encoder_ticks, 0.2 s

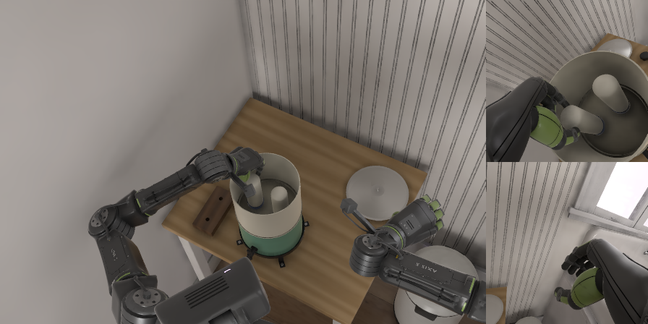R joints 115 53 -97 138 47 -108 122, 460 -233 495, 53 -3 -85, 64 -64 42, 31, tips 15 24 125, 21 70 125, 4 70 125, -13 70 122, -27 72 109. L joints 55 46 -47 111 53 -81 29, 512 185 315, 0 2 -100, -93 36 1, 23, tips 15 -21 124, 14 -72 126, 6 -45 63, -11 -43 56, -22 -42 51. Torso joints 474. Base. Camera -187 -221 1771, 44 26 -86, 36 -93 -10
3359,2652,946,3618,2586,824,3434,31,15,24,125,21,70,125,4,70,125,-13,70,122,-27,72,109,2668,2574,1509,3314,2649,1131,2376,23,15,-21,124,14,-72,126,6,-45,63,-11,-43,56,-22,-42,51,474,0,0,2048

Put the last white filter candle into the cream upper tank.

3358,2652,946,3617,2585,825,3433,31,15,23,125,21,70,125,5,69,125,-13,70,122,-27,73,109,2672,2588,1516,3255,2788,1201,2133,8,17,-43,118,18,-49,119,6,-45,63,-11,-43,56,-22,-42,51,474,0,0,2048
